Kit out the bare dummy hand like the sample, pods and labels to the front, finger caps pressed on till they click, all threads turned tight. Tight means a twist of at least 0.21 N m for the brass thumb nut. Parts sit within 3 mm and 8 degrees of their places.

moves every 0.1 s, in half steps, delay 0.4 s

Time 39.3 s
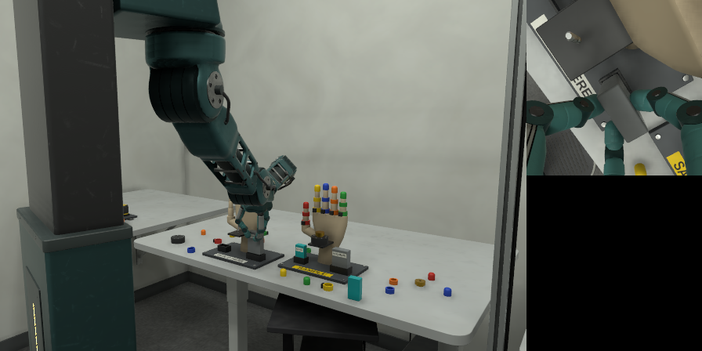C508 R490593580492597521598512484023t500482650i522512653m485509650e488542503

hold
hold
R500500500
R501502502
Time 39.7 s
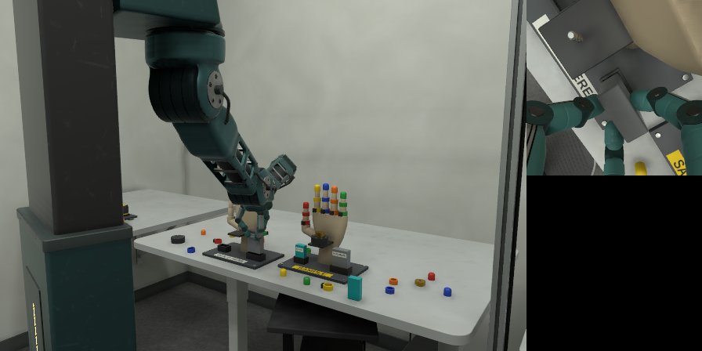C508 R490593580492597521598512484023t500482650i522512653m485509650e488542503

hold
R500502500
R500502500
R500504500
R500504500
R500504500
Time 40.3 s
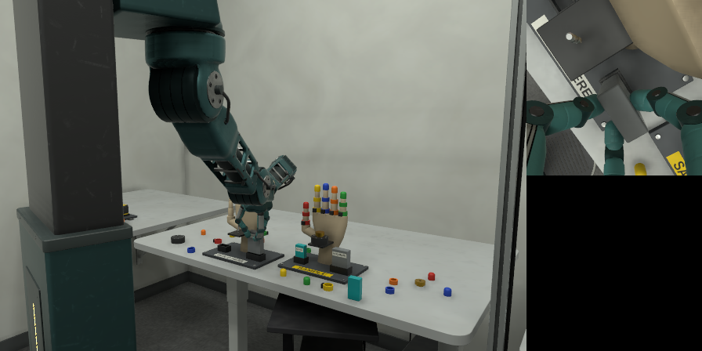C508 R490593580492597521598512484023t500482650i522512653m485509650e488542503

R500506500
R500506500
R500506500
hold
